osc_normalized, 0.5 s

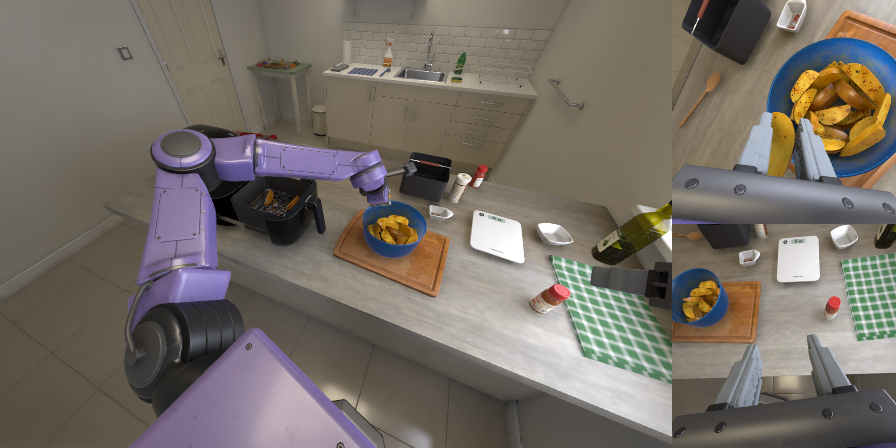R 481 -167 370, 60 24 -76, 37 -93 0, 50. L 620 262 214, 64 -1 -77, -65 -54 -53, 27. Base. Head 38 46. Camera 113 50 644, 54 43 -72, 62 -78 0

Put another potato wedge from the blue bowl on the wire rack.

[0.000, 0.000, 0.000, 0.000, 0.000, 0.000, -0.06, -0.157, 0.121, 0.056, -0.148, -0.037, 0.528, 0.47, 0.000, 0.000, 0.000, 0.000, 0.000]
